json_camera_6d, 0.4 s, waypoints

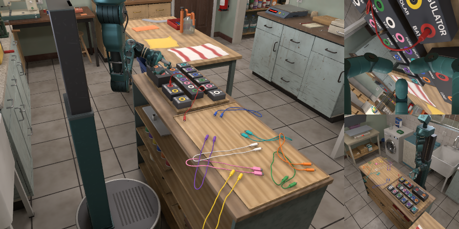R -30 -264 1614, 64 42 65, -68 -9 73, 27, tips 0 -22 136, 19 11 136, -19 11 136. Base. Camera 1717, 1 -84 -54
{"arm": {"position": [-0.030, -0.264, 1.614], "rotation": [-0.364, 0.902, -0.234, -0.681, -0.086, 0.727], "gripper": 0.027, "thumb": [0.000, -0.022, 0.136], "index": [0.019, 0.011, 0.136], "middle": [-0.019, 0.011, 0.136]}, "base": [0.000, 0.000, 0.000]}

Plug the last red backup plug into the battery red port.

{"arm": {"position": [0.022, -0.202, 1.500], "rotation": [-0.579, 0.770, -0.267, -0.472, -0.050, 0.880], "gripper": 0.027, "thumb": [0.000, -0.023, 0.136], "index": [0.019, 0.011, 0.136], "middle": [-0.019, 0.011, 0.136]}, "base": [0.000, 0.000, 0.000]}
